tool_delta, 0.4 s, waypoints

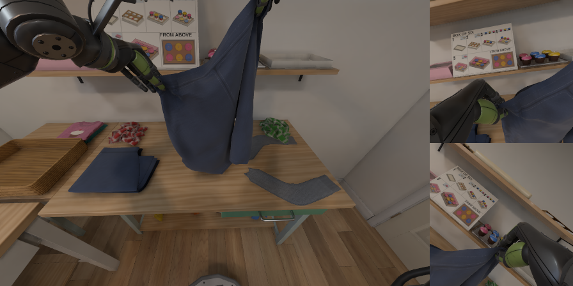R 95 -28 439, -11 86 49, -20 -51 84, 0, tips 15 40 125, 22 51 126, 5 51 126, -12 47 122, -28 49 109. L -144 125 391, 42 83 38, 31 26 -91, 0, tips 15 -39 125, 21 -53 126, 4 -50 125, -13 -47 122, -28 -49 109. Base. Head -7 40. Camera 1408, 0 65 76, 100 0 0

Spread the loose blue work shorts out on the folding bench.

R495494499500496507500t505535482i496479490m501489495r500500500l500500500 L511474454508484513500t505463481i498523490m501509495r500500500l500499500 E501500
